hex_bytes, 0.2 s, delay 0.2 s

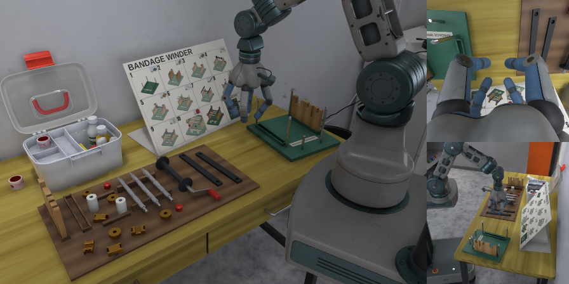R 99 479 953, -1 100 0, -97 -1 23, 46, tips 0 -33 158, 32 0 157, 0 32 157, -32 0 158. Base. Camera 624, 0 52 85, 100 0 0

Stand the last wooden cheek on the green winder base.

9E09BE80880F8117E8B65800800800800800800800800800800800800800800800
